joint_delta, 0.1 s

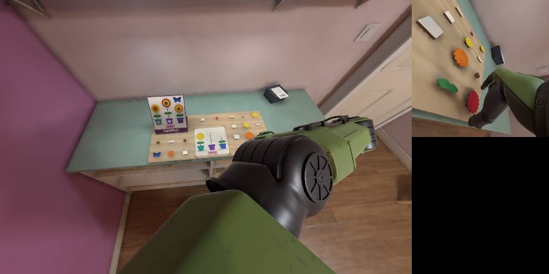R joints -55 62 99 -66 94, 114 -597 40, -41 -29 -86, 53 -84 3, 49, tips 15 3 125, 15 91 125, 6 44 74, -10 41 66. Torso joints 814. Base. Head -46 57. Camera 98 -51 756, 37 -39 -84, -72 -69 0

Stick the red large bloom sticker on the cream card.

R514485486513490493t500507500i500491500m500500500r500500499 B500500500
